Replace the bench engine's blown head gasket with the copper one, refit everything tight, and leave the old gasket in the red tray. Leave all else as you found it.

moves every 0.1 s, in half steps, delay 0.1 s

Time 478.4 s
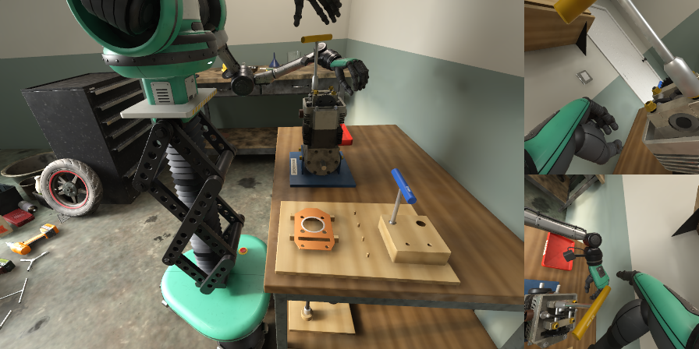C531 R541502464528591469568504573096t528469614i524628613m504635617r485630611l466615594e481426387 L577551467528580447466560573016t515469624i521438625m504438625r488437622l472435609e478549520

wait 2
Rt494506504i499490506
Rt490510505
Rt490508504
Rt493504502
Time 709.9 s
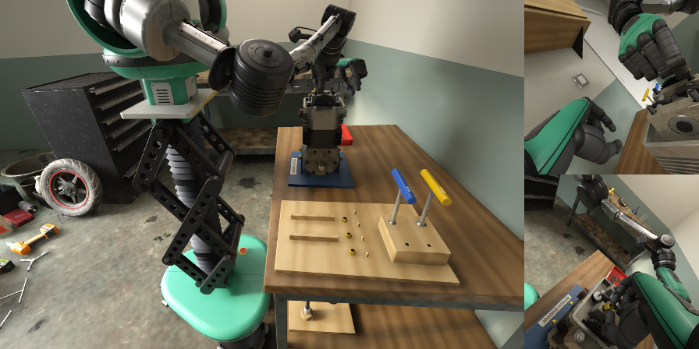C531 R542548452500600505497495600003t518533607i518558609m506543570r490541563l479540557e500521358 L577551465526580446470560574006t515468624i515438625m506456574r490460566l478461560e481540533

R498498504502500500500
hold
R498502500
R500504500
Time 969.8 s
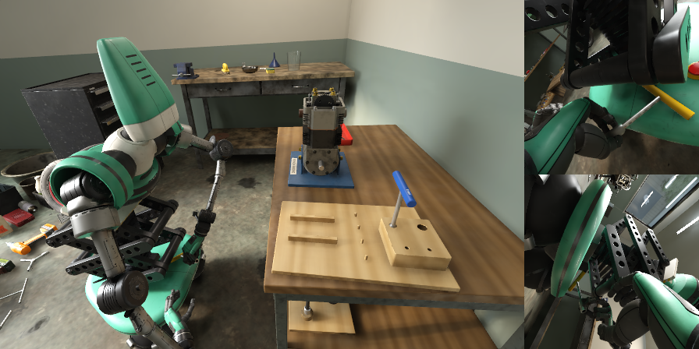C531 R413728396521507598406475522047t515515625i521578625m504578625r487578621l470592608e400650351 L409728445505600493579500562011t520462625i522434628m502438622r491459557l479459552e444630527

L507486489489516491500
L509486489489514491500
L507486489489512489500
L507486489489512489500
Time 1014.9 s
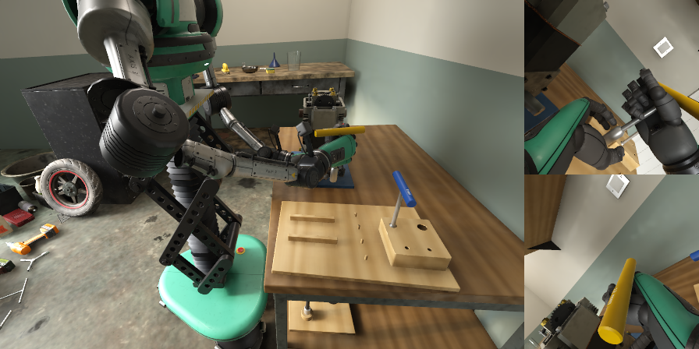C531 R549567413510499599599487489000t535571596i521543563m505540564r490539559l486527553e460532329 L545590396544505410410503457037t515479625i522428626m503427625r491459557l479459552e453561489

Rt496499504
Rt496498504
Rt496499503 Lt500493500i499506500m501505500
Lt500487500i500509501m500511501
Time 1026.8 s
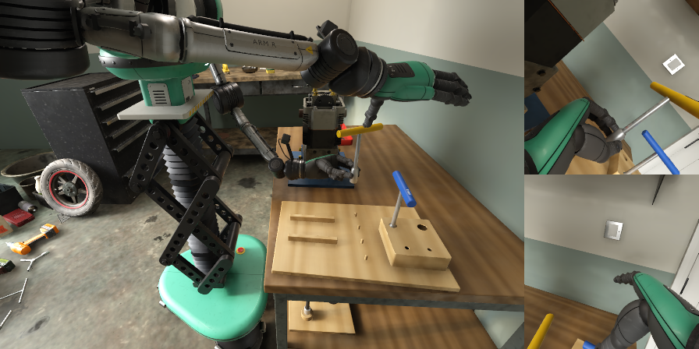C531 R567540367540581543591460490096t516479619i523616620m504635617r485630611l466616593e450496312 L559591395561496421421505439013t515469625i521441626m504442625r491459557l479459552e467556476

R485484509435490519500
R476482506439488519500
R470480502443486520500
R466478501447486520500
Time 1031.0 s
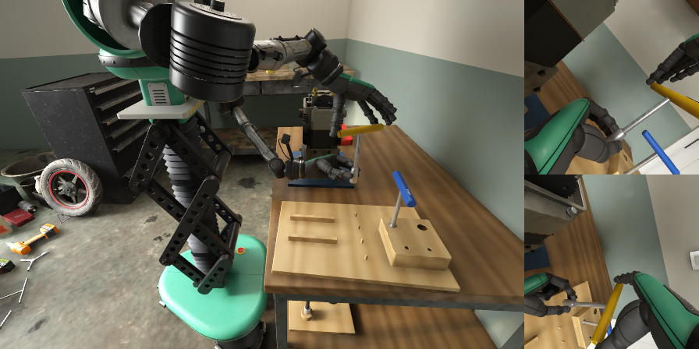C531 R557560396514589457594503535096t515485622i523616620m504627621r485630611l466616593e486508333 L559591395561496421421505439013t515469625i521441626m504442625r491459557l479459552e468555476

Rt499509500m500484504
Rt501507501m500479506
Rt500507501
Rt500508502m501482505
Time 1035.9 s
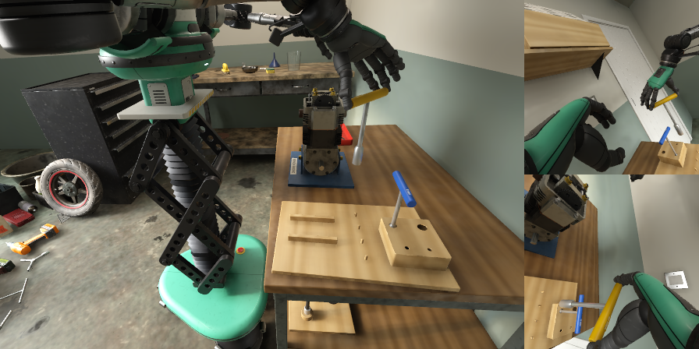C531 R551534374533589469570499571096t522488621i523616620m504618625r485630611l466616593e457493313 L553518450524573436457567560042t515482624i521425625m504424625r491459557l479459552e478491560

L559540590519512490500
R500498500 L562552577511508493500
L561564563508504495500e519546484
L554570546506502498500e524556478
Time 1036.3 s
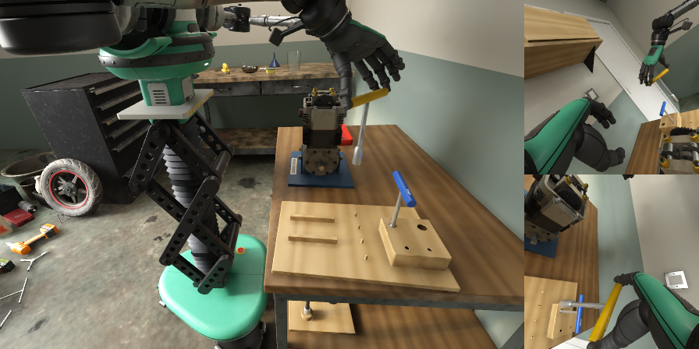C531 R551534374533589469570499571096t522488621i523616620m504618625r485630611l466616593e457493313 L567527470525579444469561573042t515482624i521425625m504424625r491459557l479459552e479497559

L541574517504502500500e524558474
L529568486e526548472
L517566465e524546472
L513558459e520544472
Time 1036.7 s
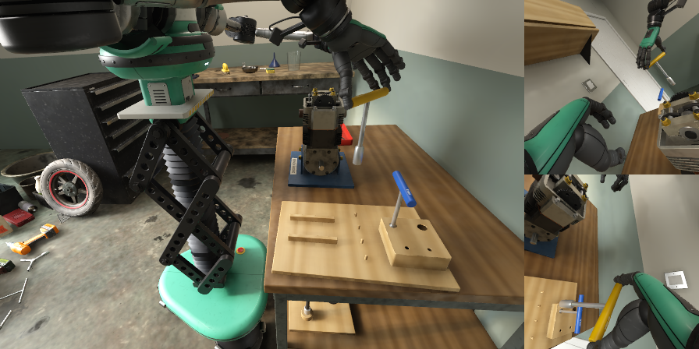C531 R551534374533589469570499571096t522488621i523616620m504618625r485630611l466616593e457492313 L574539473525580445470560574042t515482624i521425625m504424625r491459557l479459552e483506555

L509552461
L508540469
L503524482
hold
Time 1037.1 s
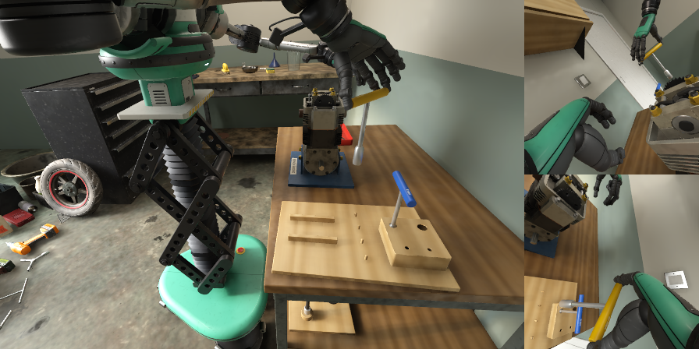C531 R551534374533589469570499571096t522488621i523616620m504618625r485630611l466616593e457493313 L577550466525580446470560574042t515482624i521425625m504424625r491459557l479459552e487513549

hold
hold
R498496502
R495482518500502500500
R493464539500504500500
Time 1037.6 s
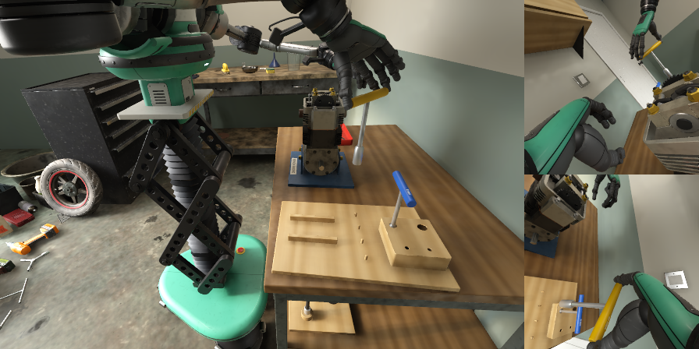C531 R550534374533589469571499571096t522488621i523616620m504618625r485630611l466616593e457493313 L577551465525580446470560574042t515482624i521425625m504424625r491459557l479459552e487514549

R489444561498506500500e547488514
R484430577498508500500
R483422586498510500500
R481422588500510500500
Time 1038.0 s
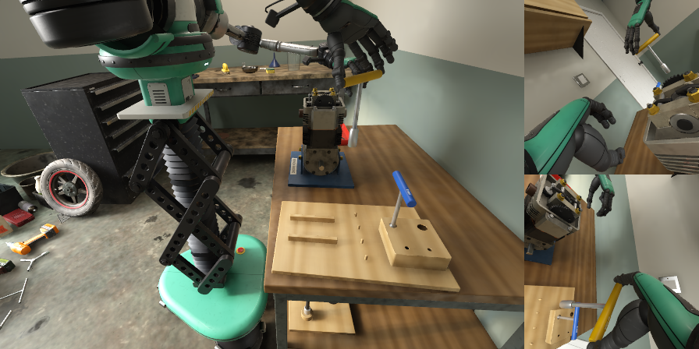C531 R548522386531589467574499568096t522488621i523616620m504618625r485630611l466616593e469490318 L577551465525580446470560574042t515482624i521425625m504424625r491459557l479459552e487514549

R483420588500508500500
R481422588498508500500e587462561
R483430594498510500500e588458571
R484444602498510500500e587454585
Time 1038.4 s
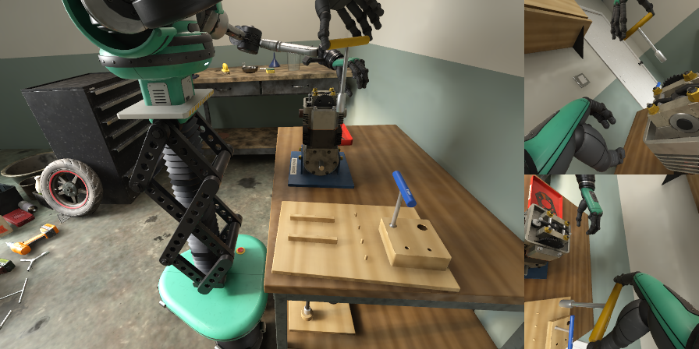C531 R544507404529589464578500563096t522488621i523616620m504618625r485630611l466616593e487484330 L577551465525580446470560574042t515482624i521425625m504424625r491459557l479459552e487514549

R487464611500510500500e580460594
R489480615500510500500
R489492617500510500500
R489494617500510500500
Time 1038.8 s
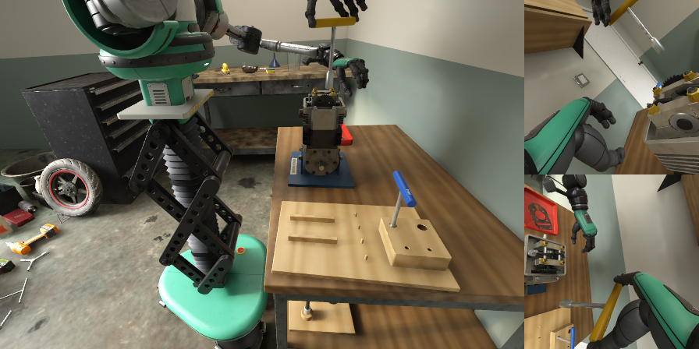C531 R542501422526589462582501558096t522488621i523616620m504618625r485630611l466616593e498478344 L577551465525580446470560574042t515482624i521425625m504424625r491459557l479459552e487514549

R489494615502508498500
R490496607502508498500e524464604
R492508579e510464573
R494520547500504500500e503478544
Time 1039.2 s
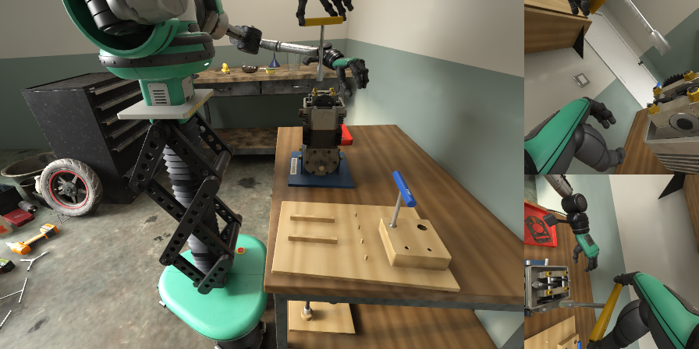C531 R540500445523589460585501552096t522488621i523616620m504618625r485630611l466616593e507473367 L577551465525580446470560574042t515482624i521425625m504424625r491459557l479459552e487514549

R497518518
hold
hold
hold
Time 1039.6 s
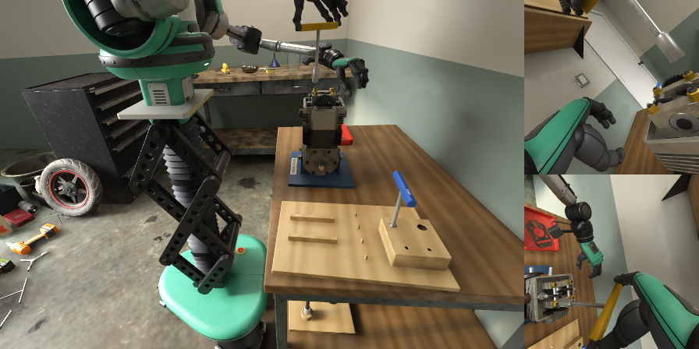C531 R539503452522589459586501550096t522488621i523616620m504618625r485630611l466616593e508470373 L577551465525580446470560574042t515482624i521425625m504424625r491459557l479459552e487514549

hold
R498508500
R500518498502498500500
R500524496
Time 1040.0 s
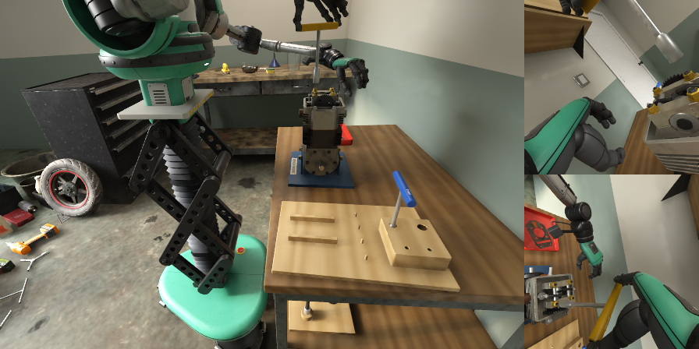C531 R539504451523589460586501551096t522488621i523616620m504618625r485630611l466616593e508470373 L577551465525580446470560574042t515482624i521425625m504424625r491459557l479459552e487514549

R500522496
R498514498
R500506500
hold
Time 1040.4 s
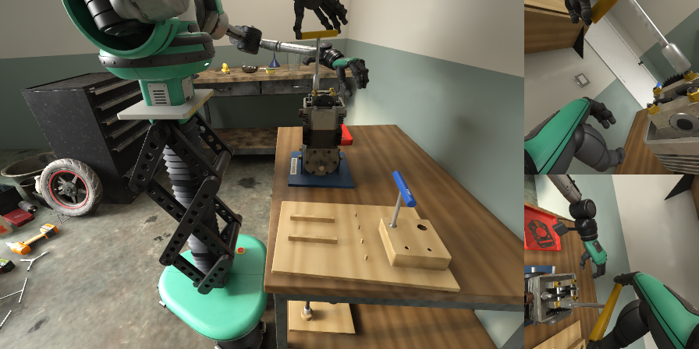C531 R539508451523589461586501551096t522488621i523616620m504618625r485630611l466616593e508473372 L577551465525580446470560574042t515482624i521425625m504424625r491459557l479459552e487514549

hold
hold
hold
R498502500498502500500
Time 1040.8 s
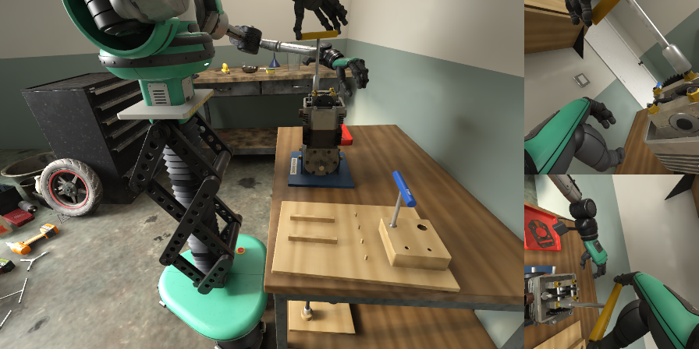C531 R539509451523589461586501551096t522488621i523616620m504618625r485630611l466616593e508473372 L577551465525580446470560574042t515482624i521425625m504424625r491459557l479459552e487514549

hold
R500504502
R500502500
R500504500
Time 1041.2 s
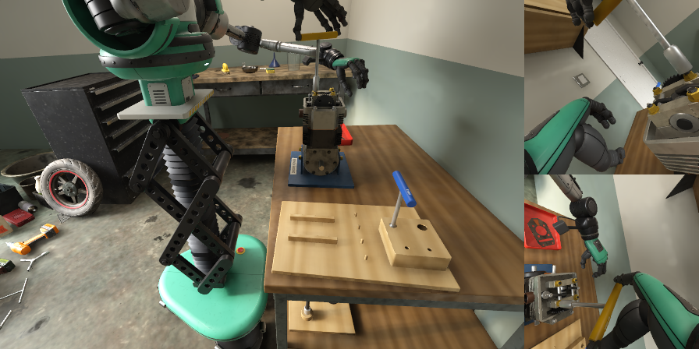C531 R539509451522589459586501551096t522488621i523616620m504618625r485630611l466616593e508473372 L577551465525580446470560574042t515482624i521425625m504424625r491459557l479459552e487514549

hold
hold
hold
R498498500
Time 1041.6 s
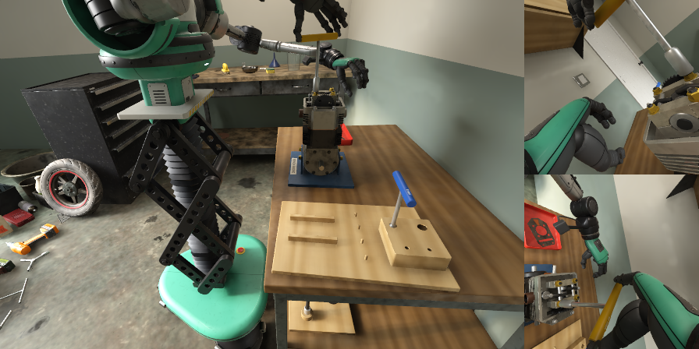C531 R539510451522589460586501551096t522488621i523616620m504618625r485630611l466616593e508473372 L577551465525580446470560574042t515482624i521425625m504424625r491459557l479459552e487514549

R496498500500498500500
R498500500
R498502500
R500504500
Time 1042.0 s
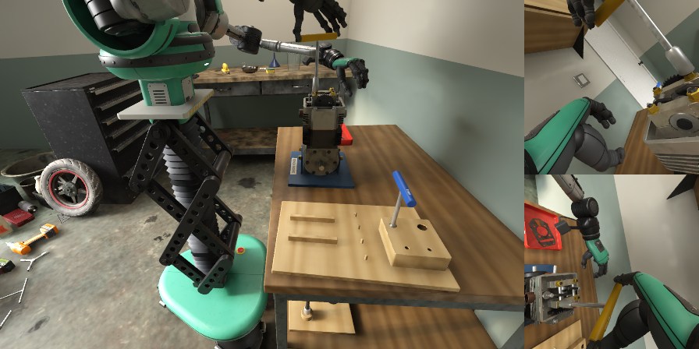C531 R539510451523589460586501551096t522488621i523616620m504618625r485630611l466616593e508473372 L577551465525580446470560574042t515482624i521425625m504424625r491459557l479459552e487514549

R498504500
hold
hold
R500502498
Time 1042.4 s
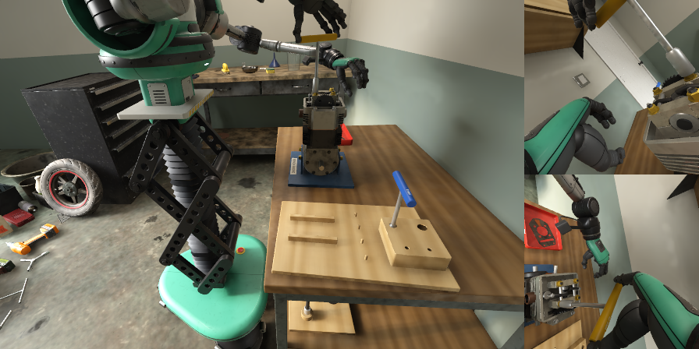C531 R539511451523589460586501551096t522488621i523616620m504618625r485630611l466616593e508474372 L577551465525580446470560574042t515482624i521425625m504424625r491459557l479459552e487514549

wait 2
R500496500
R500492500
R500492500
hold
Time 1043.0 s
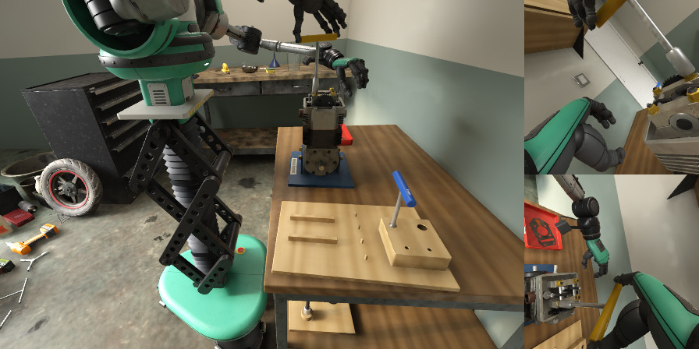C531 R539510451523589460586501551096t522488621i523616620m504618625r485630611l466616593e508473372 L577551465525580446470560574042t515482624i521425625m504424625r491459557l479459552e487514549

hold
R500498500
R500502500
R500504500
R500504500
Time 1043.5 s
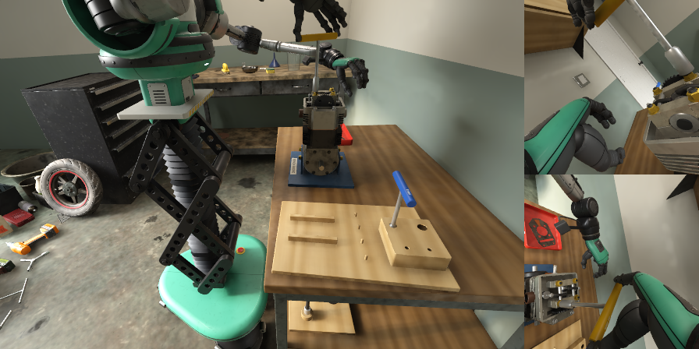C531 R539510451523589460586501551096t522488621i523616620m504618625r485630611l466616593e508474372 L577551465525580446470560574042t515482624i521425625m504424625r491459557l479459552e487514549

R500504500
hold
hold
hold
hold
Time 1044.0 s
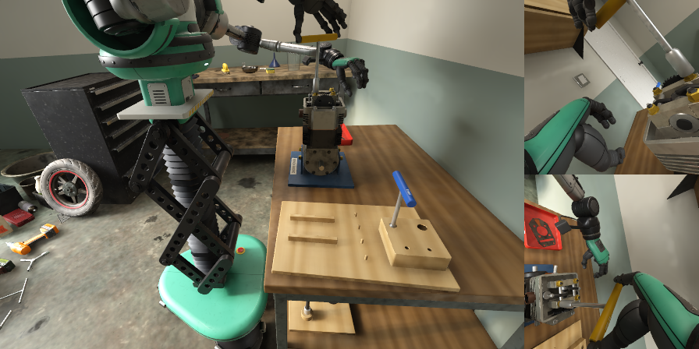C531 R539511451523589460586501551096t521488621i523616620m504618625r485630611l466616593e508474372 L577551465525580446470560574042t515482624i521425625m504424625r491459557l479459552e487514549

R500496498
R500492498
R500492498
R500492500
R500496500
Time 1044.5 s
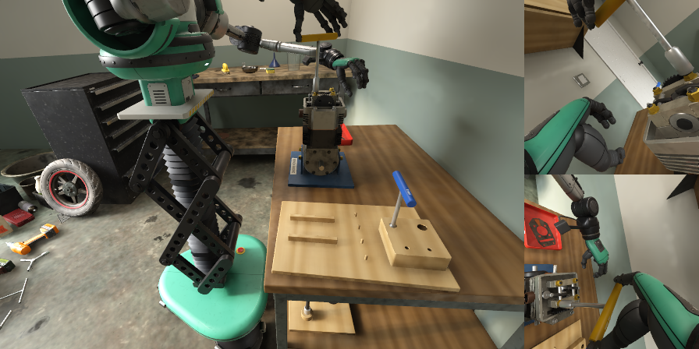C531 R539510451523589460586502551096t522488621i523616620m504618625r485630611l466616593e508474372 L577551465525580446470560574042t515482624i521425625m504424625r491459557l479459552e487514549

R500500500
R500504500
hold
R498504500
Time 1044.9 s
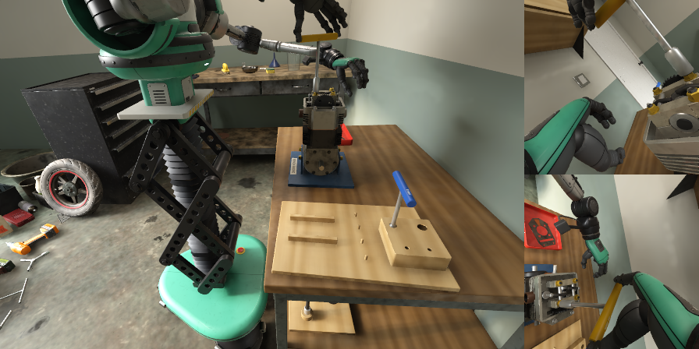C531 R539510451523589460586501551096t522488621i523616620m504618625r485630611l466616593e508474372 L577551465525580446470560574042t515482624i521425625m504424625r491459557l479459552e487514549

R498504500
hold
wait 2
R500502500
R500506500500502500500
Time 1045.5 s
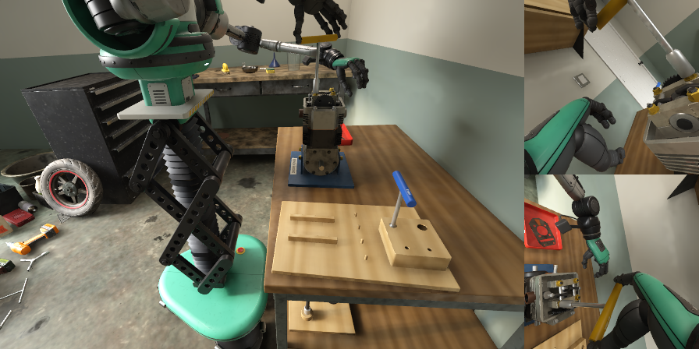C531 R539511451523589460586501551096t522488621i523616620m504618625r485630611l466616593e508474372 L577551465525580446470560574042t515482624i521425625m504424625r491459557l479459552e487514549

R500506500500510500500
R500502502500518498500
R500500502500516498500
hold
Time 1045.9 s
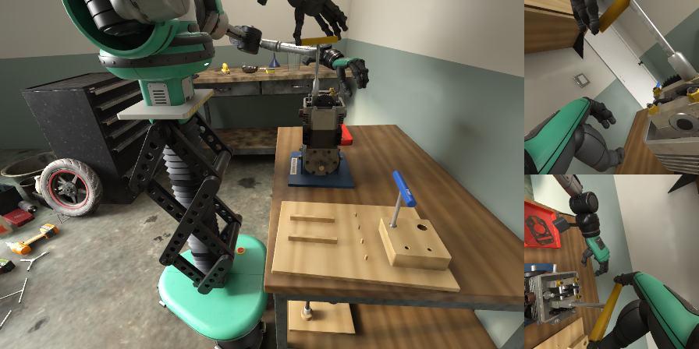C531 R539512451520589458589501546096t522488621i523616620m504617625r485630611l466616593e509474374 L577551465525580446470560574042t515482624i521425625m504424625r491459557l479459552e487514549

R500498500
hold
hold
hold
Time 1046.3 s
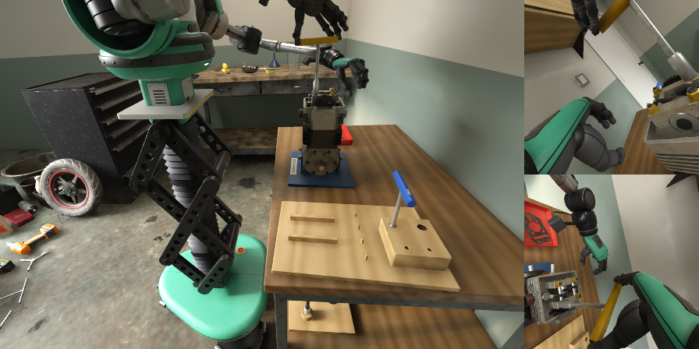C531 R539512451519588458590501543096t521488621i523616620m505618625r485630611l466616593e509474375 L577551465525580446470560574042t515482624i521425625m504424625r491459557l479459552e487514549

R500498500500502500500t500496500i501509494m500510496
Rt502489498m500519491
Rt505490498m500520490
Rt498494498i501508495m500514492
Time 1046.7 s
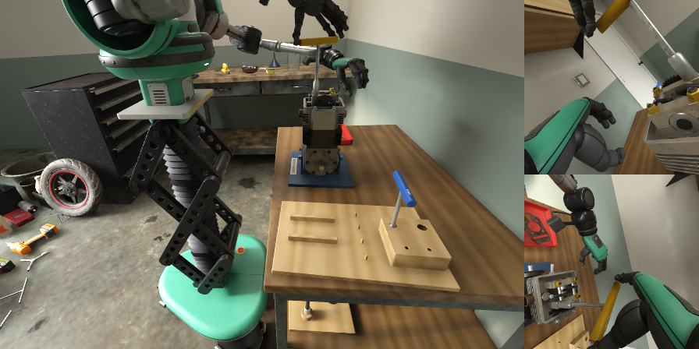C531 R539512451519588458590501543096t523479620i523621617m505635617r485630611l466616593e509474375 L577551465525580446470560574042t515482624i521425625m504424625r491459557l479459552e487514549

Rt491499499i501508495m500502499
Rt489501499m499497501
Rt492501500m499496503
Rm499498501
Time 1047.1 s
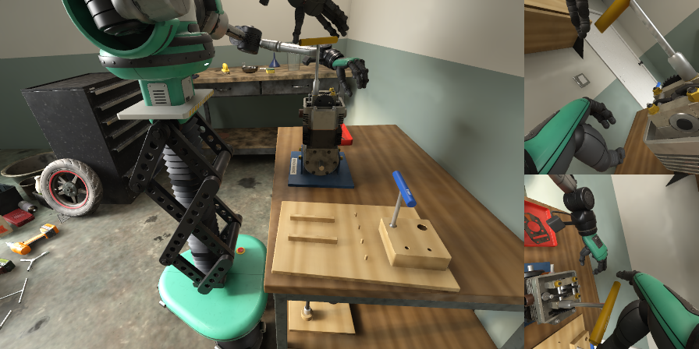C531 R539512451519588457591501542096t514478619i524627613m504636616r485630611l466616593e509474375 L577551465525580446470560574042t515482624i521425625m504424625r491459557l479459552e487514549

Rt498500500
hold
hold
R500484498502490504500
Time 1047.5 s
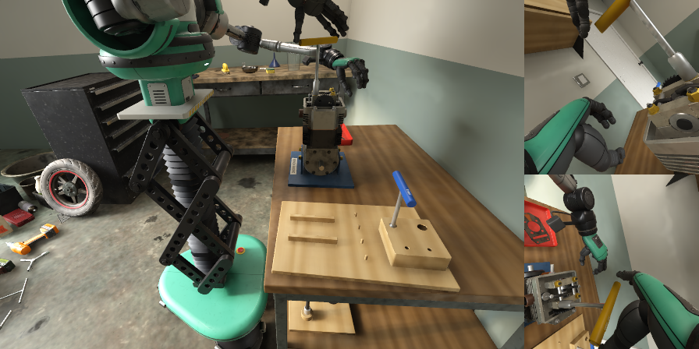C531 R539512451519588457591501542096t511479619i524628613m504635617r485630611l466616593e509474375 L577551465525580446470560574042t515482624i521425625m504424625r491459557l479459552e487514549

R500470498507478510500e494492468
R500476498511460515500
R498492496514446521500
R500504494516440525500
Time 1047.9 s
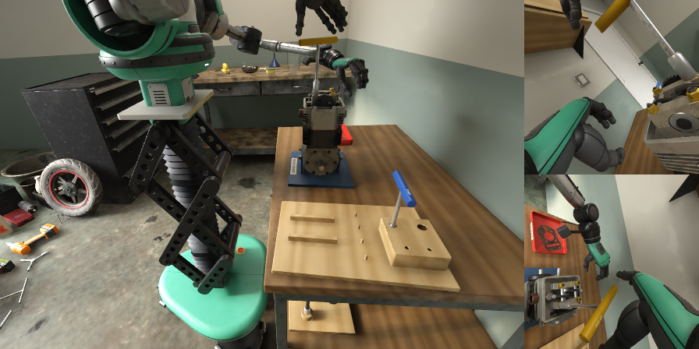C531 R539508451520592466581505559096t511479619i524628613m504635617r485630611l466616593e508474370 L577551465525580446470560574042t515482624i521425625m504424625r491459557l479459552e487514549

R502506496518438525500
R502508498518438525500
R500510498518438525500
R502520498518440527500
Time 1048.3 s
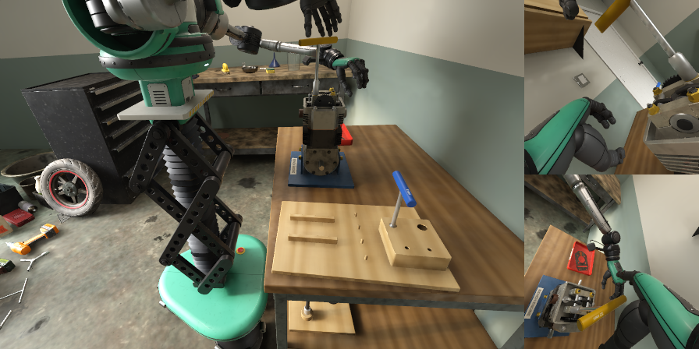C531 R539510451513598487542507590096t511479619i524628613m504635617r485630611l466616593e505486357 L577551465525580446470560574042t515482624i521425625m504424625r491459557l479459552e487514549

R502530498516440525500
R502536500514448521500
R502532500511458515500
R502520500507476510500
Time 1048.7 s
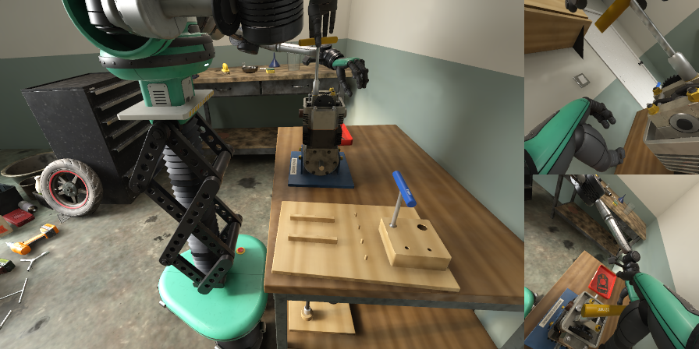C531 R539516452501600500507500600096t511479619i524628613m504635617r485630611l466616593e505496356 L577551465525580446470560574042t515482624i521425625m504424625r491459557l479459552e487514549

R500508500
hold
hold
Rt501506503i498486509m500485507r502485508
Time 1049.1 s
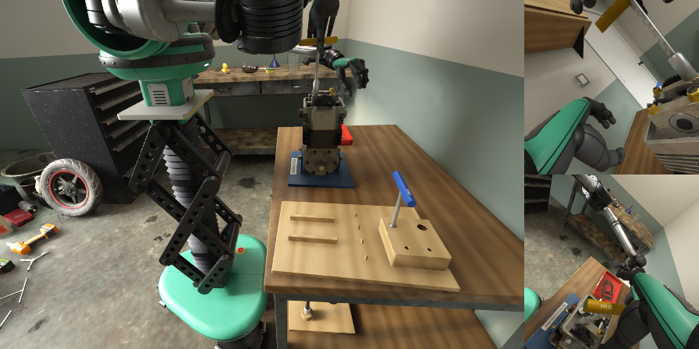C531 R539517452499600501503499600096t511479619i524628613m504635617r485630611l466616593e505497357 L577551465525580446470560574042t515482624i521425625m504424625r491459557l479459552e487514549

Rt503520505i497482510m500480509r502481510
Rt502528506i498481509m500480508r501481509
Rt501539505i500480507m499479506r499480506
Rt501534502i503480505m498479504r496479505
